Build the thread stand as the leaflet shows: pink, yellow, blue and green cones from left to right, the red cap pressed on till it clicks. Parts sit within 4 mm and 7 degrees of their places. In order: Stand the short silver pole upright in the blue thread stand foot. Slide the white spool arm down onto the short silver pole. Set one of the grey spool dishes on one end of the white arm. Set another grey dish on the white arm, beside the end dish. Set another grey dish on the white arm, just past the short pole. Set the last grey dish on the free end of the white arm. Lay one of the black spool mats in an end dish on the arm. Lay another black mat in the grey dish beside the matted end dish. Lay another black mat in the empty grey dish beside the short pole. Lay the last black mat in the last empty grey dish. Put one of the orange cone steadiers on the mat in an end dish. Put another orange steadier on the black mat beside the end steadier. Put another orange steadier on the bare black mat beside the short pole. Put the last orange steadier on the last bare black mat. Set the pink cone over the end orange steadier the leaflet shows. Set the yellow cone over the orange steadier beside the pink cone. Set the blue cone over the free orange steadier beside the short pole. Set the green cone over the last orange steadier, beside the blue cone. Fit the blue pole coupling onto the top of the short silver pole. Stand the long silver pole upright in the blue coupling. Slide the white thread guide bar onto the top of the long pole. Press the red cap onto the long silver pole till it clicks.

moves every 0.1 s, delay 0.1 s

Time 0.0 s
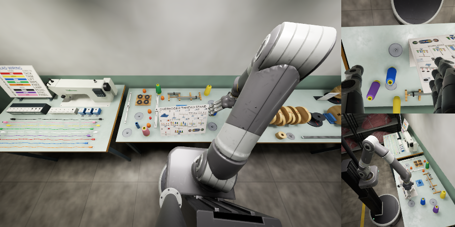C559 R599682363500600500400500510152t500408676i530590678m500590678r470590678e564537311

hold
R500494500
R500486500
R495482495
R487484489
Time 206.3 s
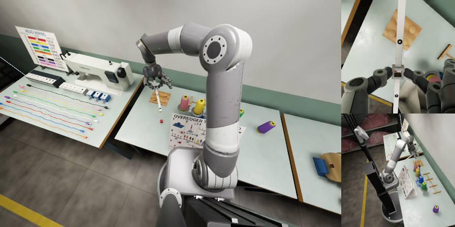C559 R480641392504600503596495526021t500476675i530607671m500521677r470599675e539538317

R544460485499484500500r500497501
R544461485499484499500e520479462
R545461485499484499500
R546462486499484500500
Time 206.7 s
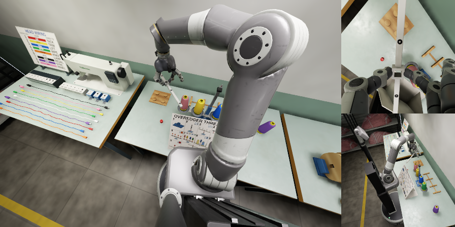C559 R499624385504600503587495549021t500476675i530606672m500521677r470596676e547528299

R547463486499484500500
R548465486499484499500
R548466487499484499500
R549467487499484500500
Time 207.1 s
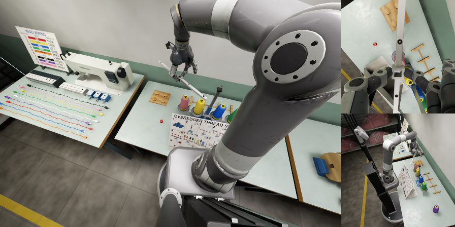C559 R517610380503600504575495566021t500476675i530606672m500521677r470596676e547523285

R551469487499484500500
R553471487499484499500
R554475487499484499500
R555479488499484500500
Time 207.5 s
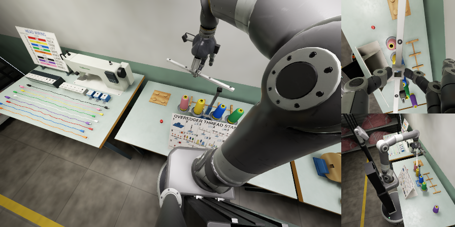C559 R542596373502600505554495584021t500476675i530606672m500521677r470596676e541520270

R557486489499485500500
R556494490499487499500
R547506492499491499500
R534517495500495500500
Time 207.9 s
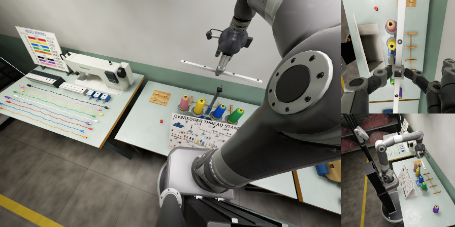C559 R566591368501600504535496594021t500476675i530606672m500521677r470596676e542520269

R520521498500497500500
R509519499
R502511500500500499500
hold
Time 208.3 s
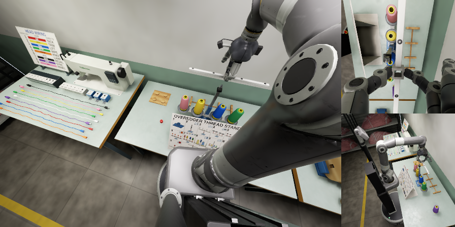C559 R574600367500600504531496595021t500476675i530606672m500521677r470596676e544520270

hold
hold
R495500493
R489502486
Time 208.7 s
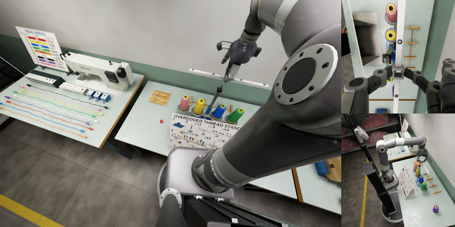C559 R573600366501600504531496595021t500476675i530606672m500521677r470596676e543520269

R487502483
R489503485500500499500
R494508491
R498513497
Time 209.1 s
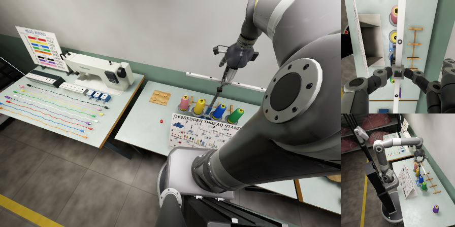C559 R569601360502600504531495595021t500476675i530606672m500521677r470596676e537520264

R500514500
R501512501
R500509500
R499509499
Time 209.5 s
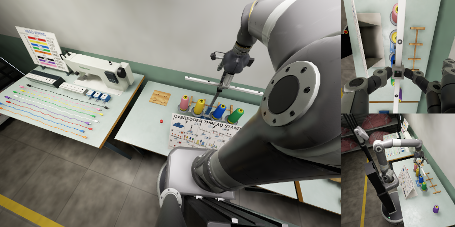C559 R568607360502600504531495595021t500476675i530606672m500521677r470596676e538520264

R500509500
R500508500
hold
hold
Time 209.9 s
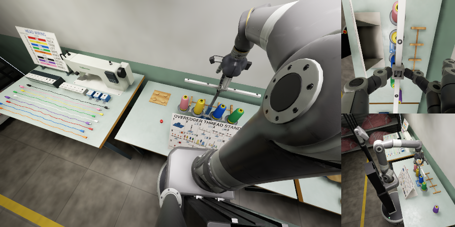C559 R568611360502600504531496595021t500476675i530606672m500521677r470596676e538520265

hold
hold
Rt500512496i500501499m500482493
Rt500501500i500501500m500499500
R500498500t500498500i500501500m500501500
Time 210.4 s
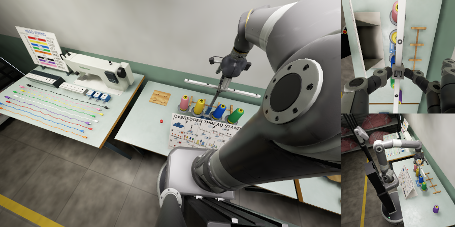C559 R568611360502600504531495595023t500476675i530605673m500522677r470596676e538520265

R500496500t500497500m500502500
R500488500t500496500m500502500
R498480502t500492500i500505497m500508500r500508496
R489476508t500484500i500512492m500516500r500517491
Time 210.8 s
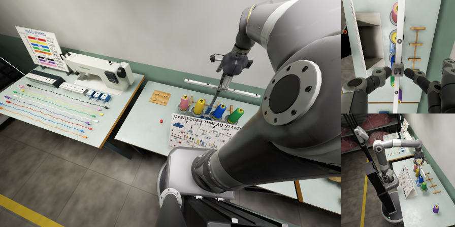C559 R568606360502600504531495595031t500471675i530606671m500526678r470597675e537520264

R478477516i500509493m500515500r500517490
R464483523t500490500i500507495r500516489
R453490525i500505496r500513490
R447498523500501501500i500507495r500510492
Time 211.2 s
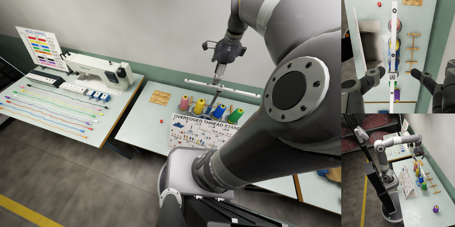C559 R553598369502600504531495595059t500458675i530614666m500540678r470618662e541520269

R444506519r500506495
R444515513500501500500i500505496r500503497
R445522507501501500500i500507494e507502516
R447529501501501501500r500501499
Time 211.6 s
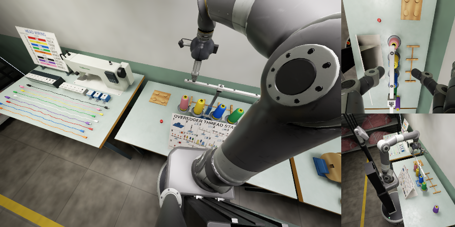C559 R529604375503600504533496594060t500457675i530621660m500541678r470624657e545521277

R452534497501501501500
R455539494501501501500
R459543491
R464546489500501501500
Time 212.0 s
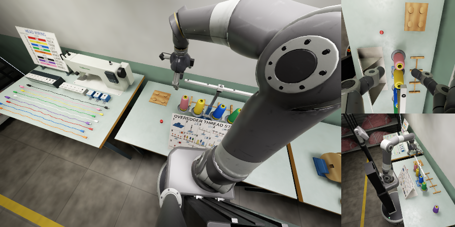C559 R511618374502600504535495594060t500457675i530625657m500541678r470625657e546522282

R467548488
R470550487501501501500
R473552486501501500500
R477553486501501500500e499513530
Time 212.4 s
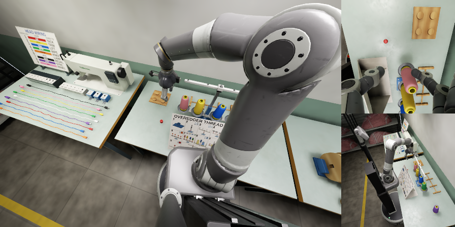C559 R495643368503600504536496593060t500457675i530625657m500541678r470624657e546527297

R479555487501501501500
R482556487
R484556486500501501500
R487557488500502500500
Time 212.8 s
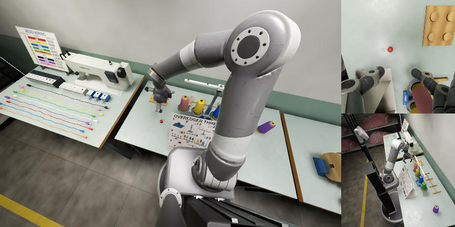C559 R487664363502600504537496593060t500457675i530625657m500541678r470624657e544532308

R490557490
R493554492501501501500e482524530
R496549494e484523526
R499537497e486518519
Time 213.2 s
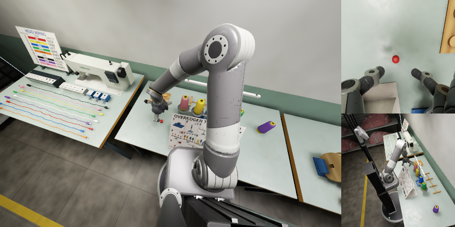C559 R482688359502600503539496592060t500457675i530625657m500541678r470624657e536542322

R500524499
R501511500
hold
R501500500
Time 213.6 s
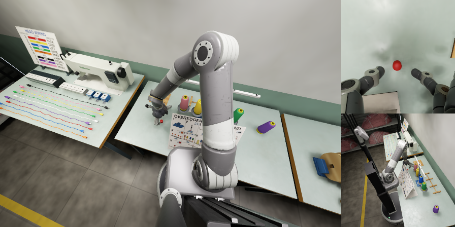C559 R482698358502600504539496592060t500457675i530625657m500541678r470624657e531548329

hold
R500502500t500504500m500496500
R500510500t500512500m500489500
R500518499m500489500
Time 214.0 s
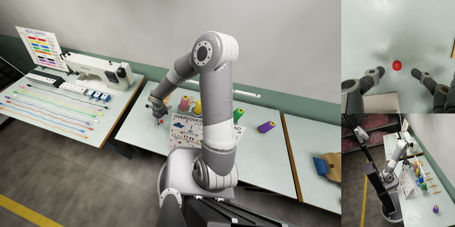C559 R482699358502600504539495592057t500459676i530625657m500539678r470624657e531548329

R501518499t500511500m500489500
R500513500t500511500m500489500
R501507500t500511500m500489500
Rt500502499m500497499
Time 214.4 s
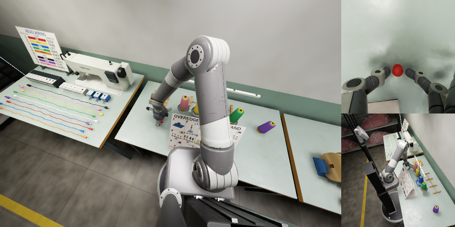C559 R482706358502600504539496592026t500474676i530625657m500523678r470624657e528553332

Rt500511497i500497502m500484495r500496504
Rt500520492i500494505m500470486r500494505
Rt500527488i500493506m500461480r500493506
R500498500i500492506m500463481r500492506
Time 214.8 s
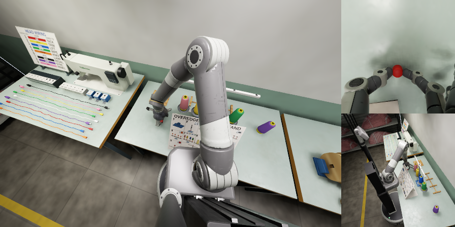C559 R482706358502600504539496592019t500477675i530621660m500519676r470620661e528553332

R500489500t500526489i500492506r500492506
R500478500i500492506r500492506
R500465501i500492505r500492505
R502454502i500492505m500462480r500492505e522477478
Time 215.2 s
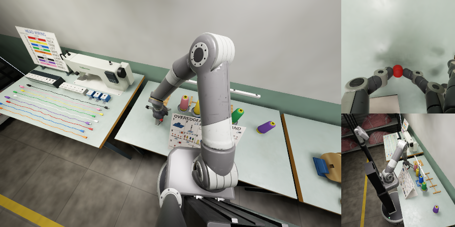C559 R482697358502600505539495592018t500478675i530610669m500519677r470610668e531547327

R503446503i500492505r500492505e524474473
R505443504i500492504r500492505e522474469
R506441505499499500500r500492504e520475467
R508441506e517477465
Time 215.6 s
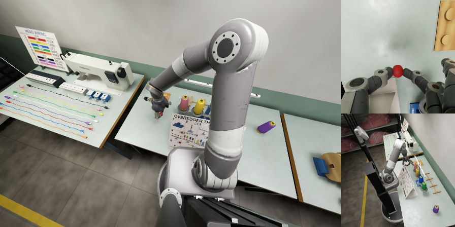C559 R483675359502600505539495592018t500478675i530601674m500519677r470601674e539538317

R511441508499499500500i500495502e513479464
R512442508499498500500r500497501e510482464
R514443508e506484464
R517443509500499499500e503486464
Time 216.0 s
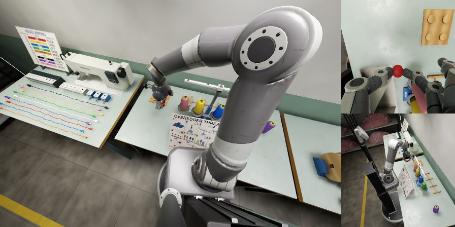C559 R489646363501600505537495593018t500478675i530595676m500519677r470595676e545527296

R520443509500499499500
R523445508499499500500
R527447508499499500500
R531449507499499500500
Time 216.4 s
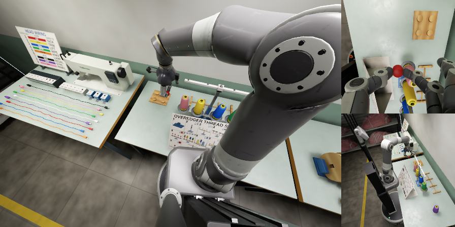C559 R497625366501600505536495593018t500478675i530595676m500519677r470595676e544523284

R535452505499499500500
R539455504499498499500
R545459502
R549464499
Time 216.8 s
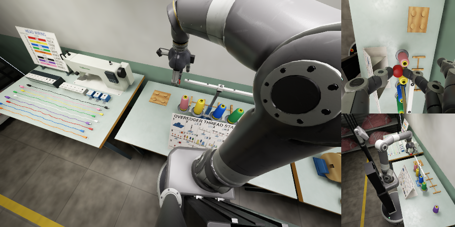C559 R513605368501600505533495594018t500478675i530595676m500519677r470595676e539520271

R553471495500499500500
R556478493
R557486491499499499500
R555494491
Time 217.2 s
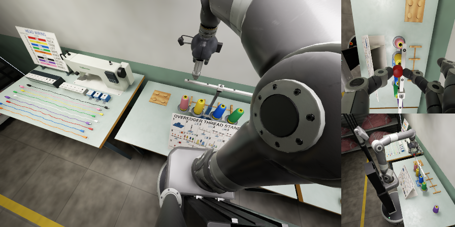C559 R539593364501600505532495595018t500478675i530595676m500519677r470595676e534520262

R546504493
R533511495
R519516497
R508518499
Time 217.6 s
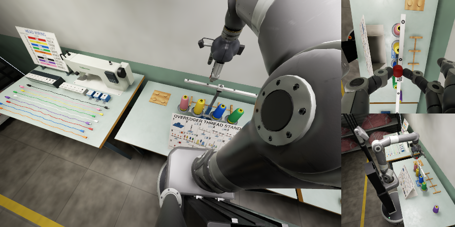C559 R554597362501600504531496595018t500478675i530595676m500519677r470595676e535520262

R502511500
R500504500
hold
hold
R513501498
